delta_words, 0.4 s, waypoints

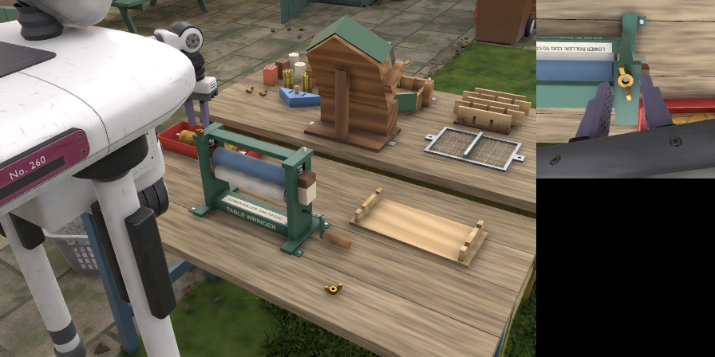R -218 577 1212, 0 100 0, -93 0 37, 30. Base. Camera 1636, -3 53 85, 100 6 0

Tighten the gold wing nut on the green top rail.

R right 1 down 21 away 1 tipaway 0 B500500500
